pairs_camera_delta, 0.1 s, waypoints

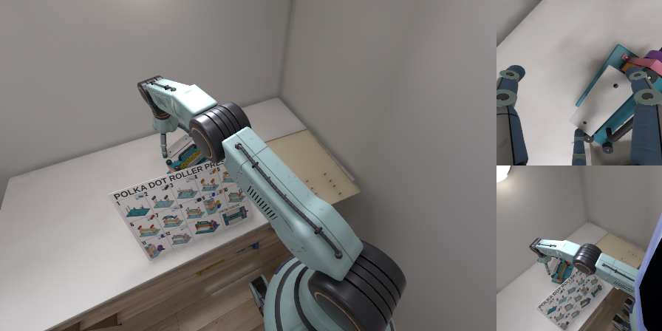R -327 -111 816, -14 49 86, 79 57 -20, 142, tips 0 -91 141, 73 40 146, -71 40 148. Base. Head -26 54. Camera 732, 0 -58 -81

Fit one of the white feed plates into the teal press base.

position x=+0 y=-1 z=-2 grip=-2 thumb thumb_x=+0 thumb_y=+0 thumb_z=+0 index index_x=-3 index_y=+0 index_z=+2 middle middle_x=+5 middle_y=-1 middle_z=+2 | base forward=+0 left=+0 turn_left=+0.0 | head pan=-0.1 tilt=-0.3
